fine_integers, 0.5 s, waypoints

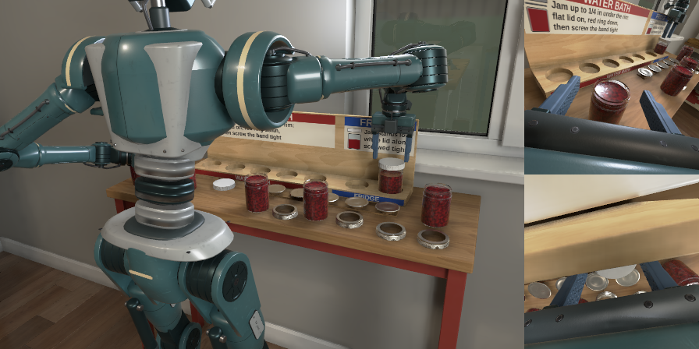R 522 -362 130, -1 1 -100, 3 -100 -1, 76. L 324 278 119, 69 -70 -18, -71 -70 -1, 88. Base. Camera -656 -590 531, 82 45 -36, 47 -88 -5
52162,-36151,13046,-31338,-407,148,7628,32391,27788,11900,19300,-8174,16237,8841,0,0,0

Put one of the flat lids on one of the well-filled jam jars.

43599,-31032,12959,-30751,-6242,96,7628,32378,27790,11912,19300,-8174,16238,8841,-1,2,0
